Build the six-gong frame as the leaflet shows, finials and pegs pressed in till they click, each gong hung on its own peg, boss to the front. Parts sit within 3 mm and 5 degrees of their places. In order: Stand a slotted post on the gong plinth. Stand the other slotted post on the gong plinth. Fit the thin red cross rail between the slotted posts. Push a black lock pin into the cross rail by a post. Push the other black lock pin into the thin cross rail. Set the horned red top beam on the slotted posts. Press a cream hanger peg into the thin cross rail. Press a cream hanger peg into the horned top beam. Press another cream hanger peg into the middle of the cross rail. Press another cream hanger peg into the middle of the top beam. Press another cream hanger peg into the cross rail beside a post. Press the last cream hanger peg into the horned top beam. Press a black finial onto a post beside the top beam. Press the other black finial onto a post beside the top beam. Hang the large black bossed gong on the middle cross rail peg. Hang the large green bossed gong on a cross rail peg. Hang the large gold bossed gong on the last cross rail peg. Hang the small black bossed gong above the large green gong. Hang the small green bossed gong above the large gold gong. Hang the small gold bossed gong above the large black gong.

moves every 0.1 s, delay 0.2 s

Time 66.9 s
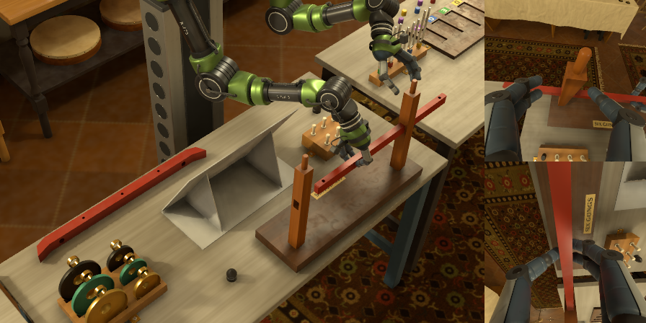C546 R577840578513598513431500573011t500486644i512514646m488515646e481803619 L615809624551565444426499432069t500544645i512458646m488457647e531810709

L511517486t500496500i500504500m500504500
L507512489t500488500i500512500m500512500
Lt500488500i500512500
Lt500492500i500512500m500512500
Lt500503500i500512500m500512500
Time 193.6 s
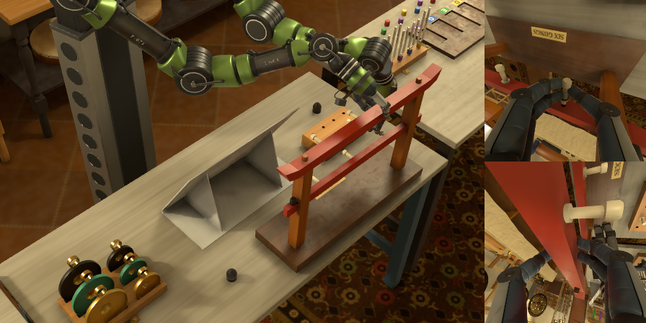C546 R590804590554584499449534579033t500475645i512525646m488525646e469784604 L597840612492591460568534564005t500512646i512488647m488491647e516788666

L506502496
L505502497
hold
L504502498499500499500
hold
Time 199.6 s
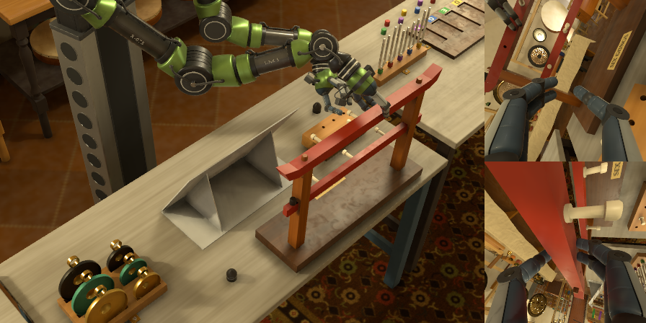C546 R590804590554584499449534579031t500475645i512523647m488523646e469783604 L575850645542508410459591488024t500521645i512480647m488480647e478810697

L483529519477472525500
L484529518477473526500
L486529517477473526500
L489528516477473526500
L492528515477474525500
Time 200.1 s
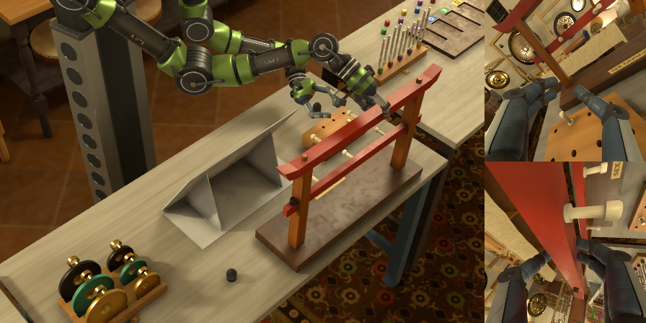C546 R590804590554584499449534579031t500475645i512523647m488523646e470783604 L569859653569501428446567449024t500521645i512480647m488480647e464811697

L497527512478474525500
L503525509478476524500
L511522504479478522500
L518519500481480519500
L521515497487486514500
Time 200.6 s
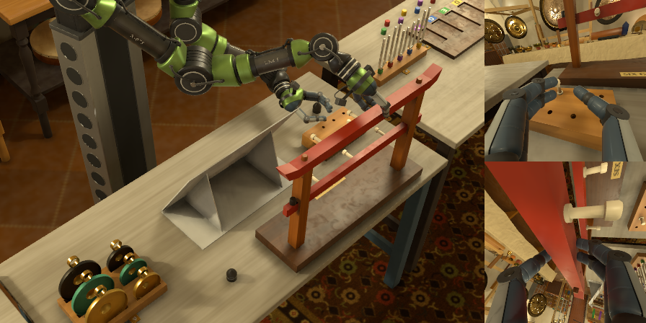C546 R590804590554584499449534579031t500475645i512523647m488523646e470783604 L566870659590512457456523413024t500521645i512480647m488480647e456811696

L519511496
L514508497497496504500
L509505498
hold
hold
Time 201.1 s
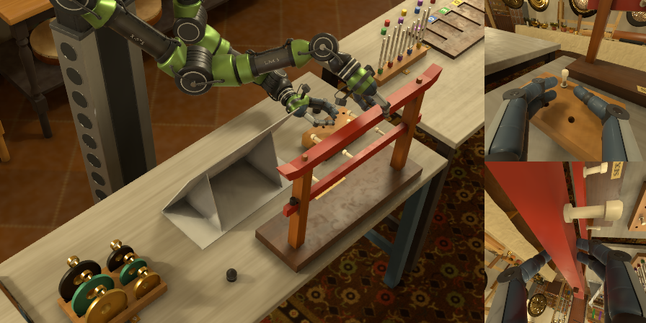C546 R590804590554584499449534579031t500475645i512523647m488523646e470783604 L572875659593522471471501404024t500521645i512480647m488480647e460811697

L502503500
Ri500484494m500486496
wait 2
L506504499
L511505498
L518507495
L523508494
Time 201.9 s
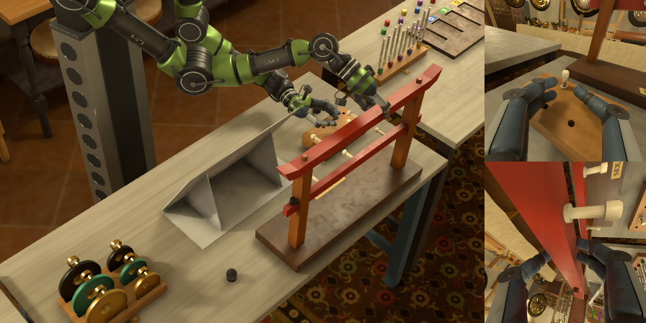C546 R590804590554584499449534579031t500475645i512523646m488523646e470783604 L573875659593522472471500404024t500521645i512480647m488480647e461811697

L526510493
L526509493t500497501i500505500m500505500
L520508494t500496501m500506500
Lt500495500i500506500
Lt500494500i500506500m500506500
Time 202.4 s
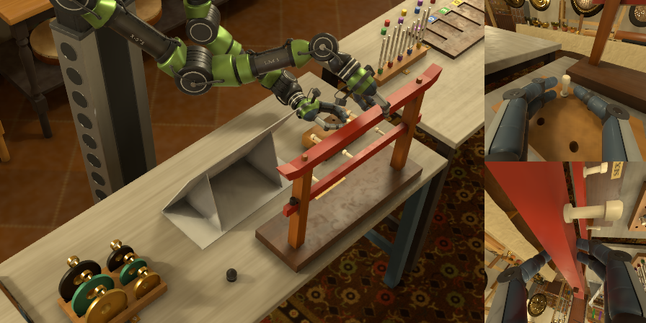C546 R590804590554584499449534579031t500475645i512523646m488523646e470783604 L581877657593522472471500404023t500521645i512481647m488480647e471810696

Lt500494500i500506500m500506500
Lt500494500i500506500m500506500
Lt500494500i500506500m500506500
Lt500497499i500503499m500502499
Lt500493497i500506497m500505498
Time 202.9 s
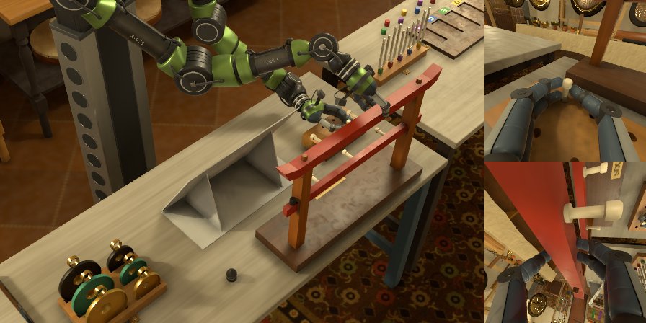C546 R590804590554584499449534579031t500475645i512523646m488523646e469783604 L584878656593522472471500404009t500514646i512488647m488488647e475810695

Lt500489494i500509495m500507496
L502502500t500488494i500510495m500509496
L502498500
L502492500t500490496
L501484501500501500500
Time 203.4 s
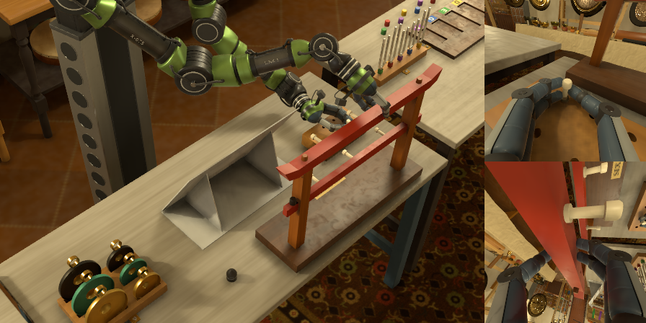C546 R590804590554584499449534579031t500475645i512523646m488523646e469783604 L584878656593522472471500404005t500512645i512489647m488490647e475810695

L502475501501502498500
L501467500503507493500
L502460497507514487500
L502457495510521481500
L503456492513525476500
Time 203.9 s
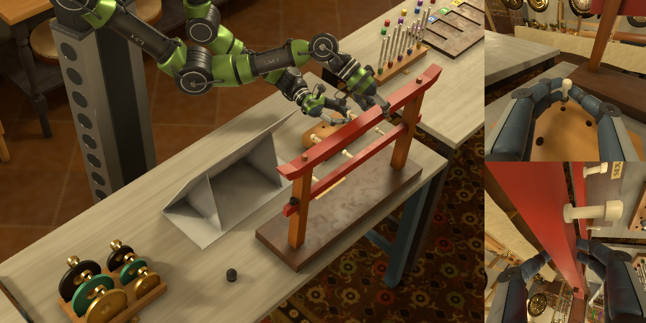C546 R590804590554584499449534579031t500475645i512523646m488523646e469783604 L584870656593521470469502405005t500512645i512489647m488490647e469811696

L503458490514528474500
L503461488515529473500
L503464488515530473500
L503466487515530473500
L503468487514530473500
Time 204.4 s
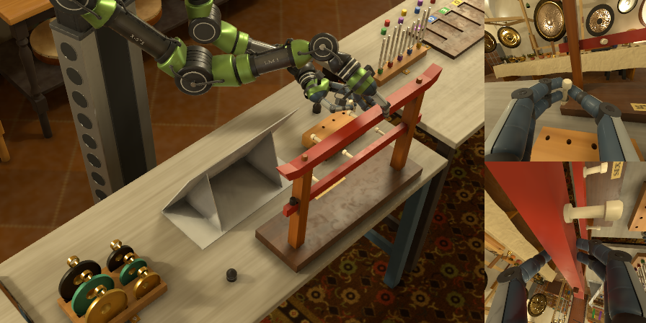C546 R590804590554584499449534579031t500475645i512523646m488523646e470783604 L584852652582501443445530422005t500512645i512489647m488490647e472810697

L504469486514530472500
L505470486514530472500
L505470485515530472500
L505471485515530473500
L505471484515530473500
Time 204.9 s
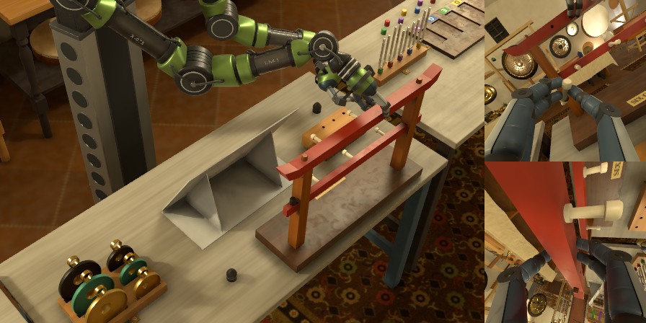C546 R590804590554584499449534579031t500475645i512523646m488523646e469783604 L584839646555490417438562452005t500512645i512489647m488490647e486808698

L506471484515530473500
L506470483515530473500
L507470482515529473500
L507470480515529473500
L508471479515529472500
